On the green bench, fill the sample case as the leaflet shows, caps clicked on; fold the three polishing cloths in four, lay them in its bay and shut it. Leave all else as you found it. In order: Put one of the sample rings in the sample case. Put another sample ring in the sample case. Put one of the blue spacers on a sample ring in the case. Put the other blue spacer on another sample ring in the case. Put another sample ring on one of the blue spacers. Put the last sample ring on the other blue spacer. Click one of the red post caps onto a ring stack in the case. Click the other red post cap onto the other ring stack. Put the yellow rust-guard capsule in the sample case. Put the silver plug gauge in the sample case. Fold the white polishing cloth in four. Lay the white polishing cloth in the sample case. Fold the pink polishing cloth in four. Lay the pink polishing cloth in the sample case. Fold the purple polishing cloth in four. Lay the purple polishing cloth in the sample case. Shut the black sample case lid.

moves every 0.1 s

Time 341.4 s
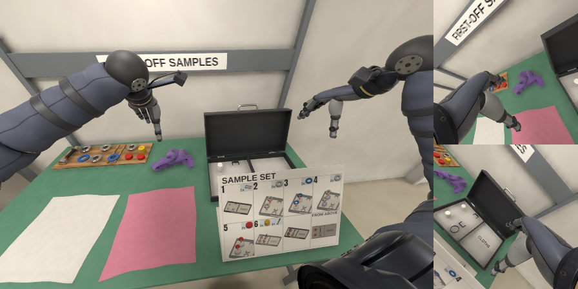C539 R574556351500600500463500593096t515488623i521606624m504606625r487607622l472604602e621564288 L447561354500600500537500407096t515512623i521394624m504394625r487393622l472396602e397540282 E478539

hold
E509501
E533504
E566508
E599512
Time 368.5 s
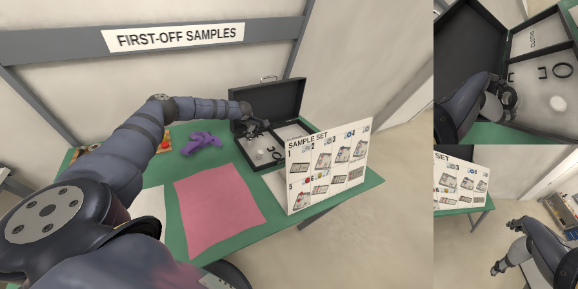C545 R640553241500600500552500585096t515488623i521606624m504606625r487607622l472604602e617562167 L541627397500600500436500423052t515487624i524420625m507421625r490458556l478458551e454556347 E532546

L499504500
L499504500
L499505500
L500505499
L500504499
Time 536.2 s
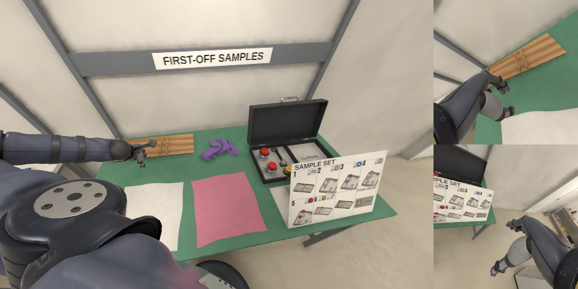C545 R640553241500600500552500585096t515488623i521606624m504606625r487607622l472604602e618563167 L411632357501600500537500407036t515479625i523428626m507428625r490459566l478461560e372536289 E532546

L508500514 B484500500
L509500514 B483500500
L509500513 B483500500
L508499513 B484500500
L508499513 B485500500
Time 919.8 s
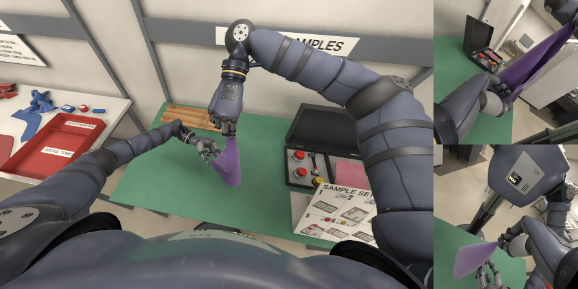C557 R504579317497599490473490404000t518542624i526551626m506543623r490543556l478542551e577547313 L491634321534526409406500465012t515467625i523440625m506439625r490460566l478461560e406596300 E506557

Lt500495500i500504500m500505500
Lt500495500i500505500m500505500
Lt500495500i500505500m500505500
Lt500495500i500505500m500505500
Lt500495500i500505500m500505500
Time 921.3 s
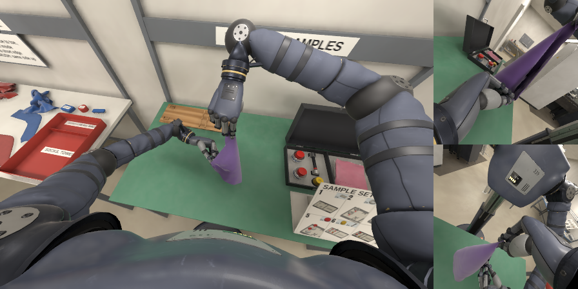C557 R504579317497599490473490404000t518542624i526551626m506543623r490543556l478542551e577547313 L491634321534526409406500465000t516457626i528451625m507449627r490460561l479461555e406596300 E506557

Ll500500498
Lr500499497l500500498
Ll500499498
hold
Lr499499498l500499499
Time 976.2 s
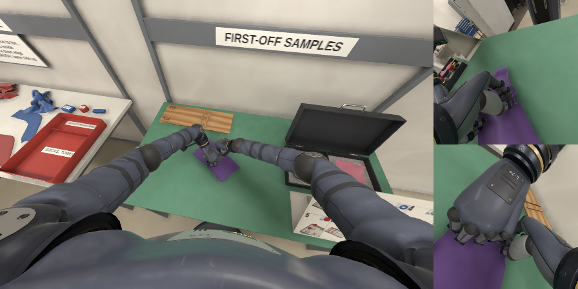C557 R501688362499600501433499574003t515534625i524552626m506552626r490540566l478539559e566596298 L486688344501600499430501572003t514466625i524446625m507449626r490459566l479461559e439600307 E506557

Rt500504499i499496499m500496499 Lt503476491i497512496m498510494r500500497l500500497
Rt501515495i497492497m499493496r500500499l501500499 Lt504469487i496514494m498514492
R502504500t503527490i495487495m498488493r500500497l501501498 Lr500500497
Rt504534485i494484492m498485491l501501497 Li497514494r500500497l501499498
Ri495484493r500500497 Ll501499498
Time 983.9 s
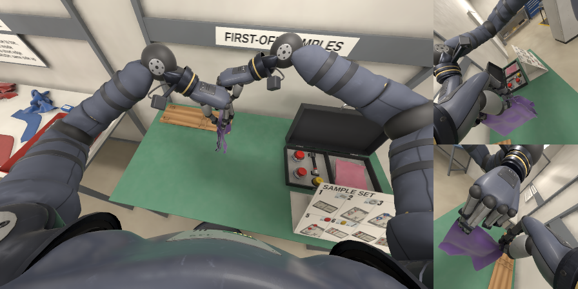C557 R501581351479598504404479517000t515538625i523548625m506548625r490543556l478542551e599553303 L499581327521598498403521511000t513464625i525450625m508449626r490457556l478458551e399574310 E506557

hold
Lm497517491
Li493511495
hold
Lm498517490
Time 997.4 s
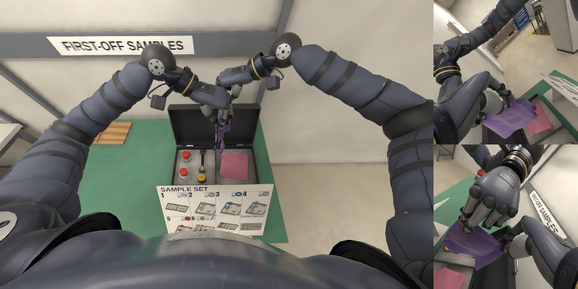C557 R501581351479598503404479517000t515538625i523548625m506548625r490543556l478542551e599553301 L499581327521598498403522511000t512464625i525453625m507449627r490457556l478458551e400575311 E506557

B502503529
B501503521
R502499499 B501503514
L502500499 B500503508
hold
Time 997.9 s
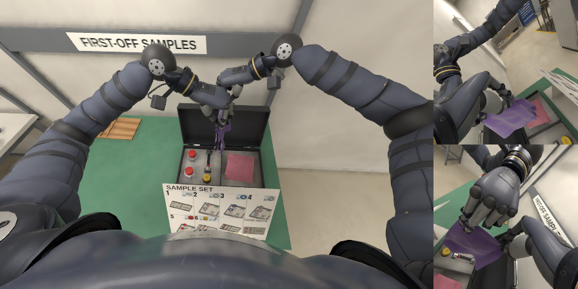C557 R501581351479598503404479517000t515538625i523548625m506548625r490543556l478542551e599553303 L499581327521598498403522511000t512464625i525453624m507449627r490457556l478458551e399575310 E506557

R501500500
hold
hold
hold
hold
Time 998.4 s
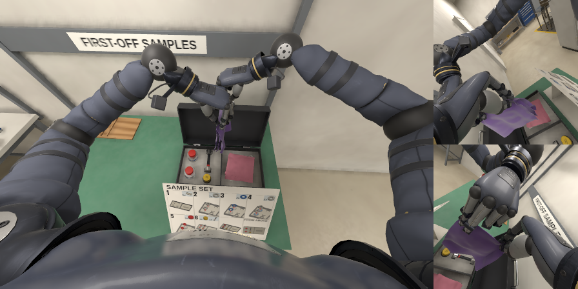C557 R501581351479598504404479517000t515538625i523548625m506548625r490543556l478542551e599553303 L499581327521598498403521511000t512464625i525453624m507449627r490457556l478458551e399575310 E506557

hold
hold
B500500500
hold
hold
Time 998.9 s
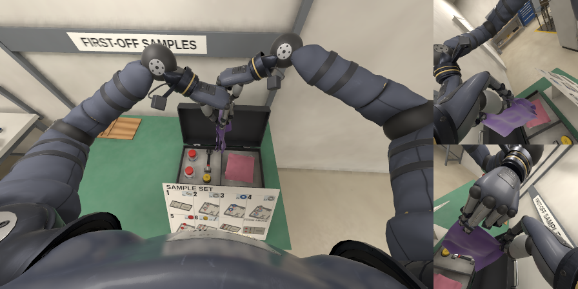C557 R501581351479598504404479517000t515538625i523548625m506548625r490543556l478542551e598553303 L499581327521598498403521511000t512464625i525453624m507449627r490457556l478458551e399575310 E506557

hold
hold
hold
hold
hold
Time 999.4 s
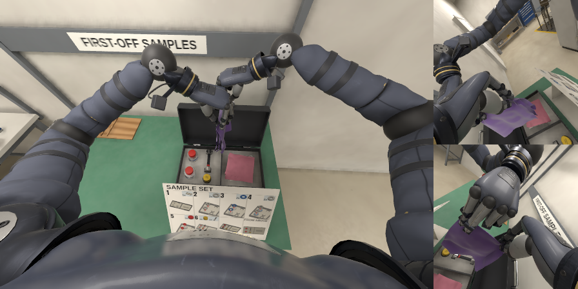C557 R501581351479598504404479517000t515538625i523548625m506548625r490543556l478542551e598553303 L499581327521598498403521511000t512464625i525453624m507449627r490457556l478458551e399575310 E506557

hold
hold
Le492486501
Le487475502
Le487472502
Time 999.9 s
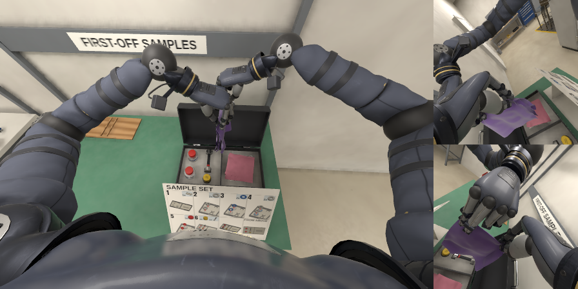C557 R501581351479598504404479517000t515538625i523548625m506548625r490543556l478542551e598553303 L499581327521598498403521511000t512464625i525453624m507449627r490457556l478458551e396569311 E506557

Le489473501
Le492474501
Le492477500
hold
hold
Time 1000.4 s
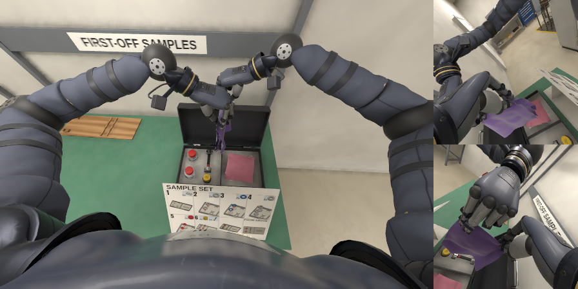C557 R501581351479598504404479517000t515538625i523548625m506548625r490543556l478542551e598553303 L499581327521598498403521511000t512464625i525453624m507449627r490457556l478458551e392557311 E506557

hold
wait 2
R497507501 L497507501
R493514502 L493514502500501501500
R489522504 L489522504
R487528505 L487527505500502501500
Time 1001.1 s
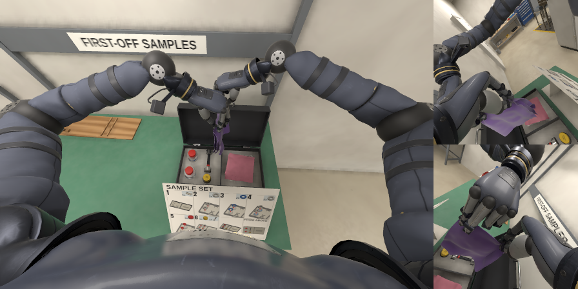C557 R498587352479598503404479517000t515538625i523548625m506548625r490543556l478542551e596556304 L496587328521598498403521512000t512464625i525453624m507449627r490457556l478458551e390560309 E506557

R486533505 L486533505500502501500
R486537504 L486537504500502502500
R488539503e489516502 L489539503500502502500e495512492
R491539503 L491539503500502502500e498511494
R494539502 L494540501501502502500e499513494
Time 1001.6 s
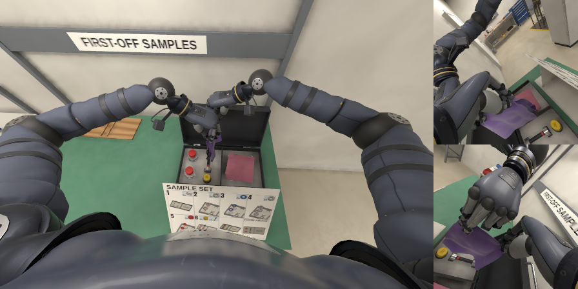C557 R492607354479598503404479517000t515538625i523548625m506548625r490543556l478542551e590565305 L490607330518598497403518516000t512464625i525453624m507449627r490457556l478458551e387567304 E506557

R495540501 L495540501e501515494
R496540500 L497540500500500501500e502515495
R497541500 L497540500500500502500
R498541500 L498540500
R499540500 L499540500501500501500
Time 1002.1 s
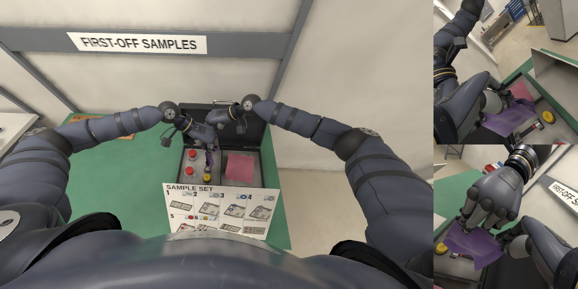C557 R490629354479598503404479516000t515538625i523548625m506548625r490543556l478542551e585577303 L488629330515599497403515517000t512464625i525453624m507449627r490457556l478458551e389576302 E506557

R500540500 L500541500
R501538500 L501539500
R504529500 L503529499500499501500
R505518499e498506498 L505518499
R506512500 L506512500501500501500
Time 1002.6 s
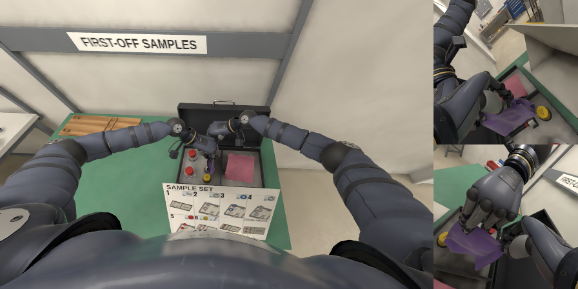C557 R491646354479598503404479517000t515538625i523548625m506548625r490543556l478542551e582586300 L489646330514599497402514516000t512464625i525453624m507449627r490457556l478458551e393584300 E506557

R508511499 L508511499501500502500e508502505
R510510499 L510510499e509502506
R511508499 L512507499500500501500
R513505499 L513505499500500501500
R514504499 L514503499501500501500
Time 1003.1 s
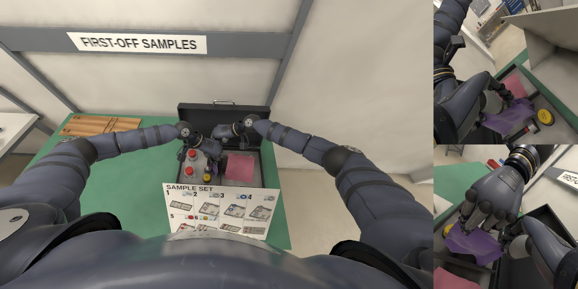C557 R495651354479598504404479517000t515538625i523548625m506548625r490543556l478542551e584588298 L494651330511599497402512517000t512464625i525453624m507449627r490457556l478458551e398586303 E506557

R514504499 L514503499501500501500
R514503499 L514503498500500501500
R514503499 L513504499500500501500
R513504499 L514504499501500501500
R513505499 L514505499501500502500
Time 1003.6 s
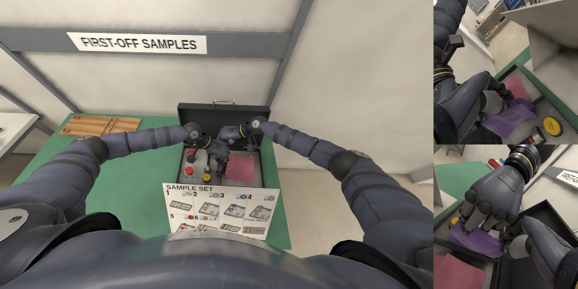C557 R503653353479598504404479517000t515538625i523548625m506548625r490543556l478542551e588589295 L502653329509600499402509517000t512464625i525453624m507449627r490457556l478458551e404588306 E506557

R513506499 L513505498
R513506498 L513506498500500501500
R513506498 L512507498500500502500
R512507499 L513507498
R512507499 L512506499501500502500
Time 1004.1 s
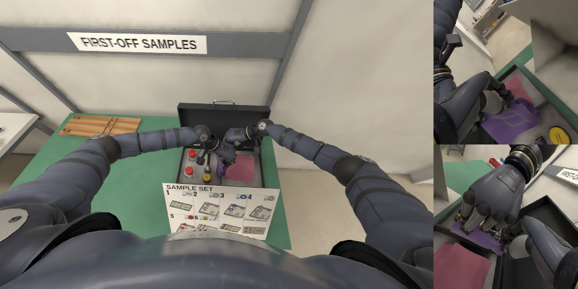C557 R510657353479598504404479517000t515538625i523548625m506548625r490543556l478542551e591591291 L509657329506600499402506517000t512464625i525453624m507449627r490457556l478458551e412590308 E506557

R512507499 L512507499
R512508499 L513507499500500501500
R512508499 L512508499500500502500
R512507499e504500497 L512507499e514500504
R512507499 L512507499501500501500
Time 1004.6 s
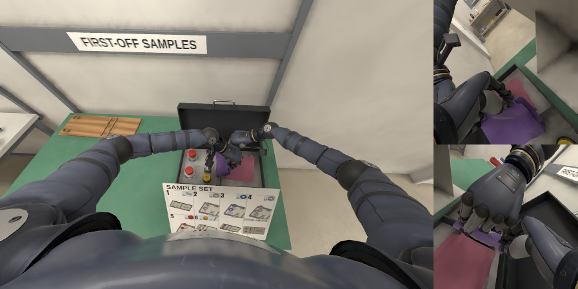C557 R517661352479598503404479517000t515538625i523548625m506548625r490543556l478542551e593592289 L515661328503600499402503517000t512464625i525453624m507449627r490457556l478458551e419592310 E506557

R512508499 L512508499501500502500
R512508499 L512508498
R512508499 L512507499500499501500
R512508499 L512507498500499501500
R512508499 L512508498501500502500
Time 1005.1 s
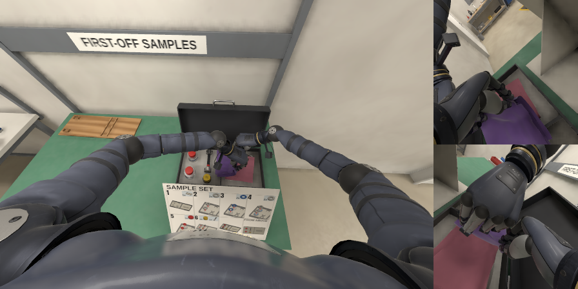C557 R524665352479598503404479517000t515538625i523548625m506548625r490543556l478542551e594593286 L522665328500600500401500517000t512464625i525453624m507449627r490457556l478458551e427593310 E506557

R511507499 L512508499501500502500
R512508499 L513507499500500502500
R512508499 L512508499500500502500
R511508499 L511508499
R510507499 L510507499501500501500
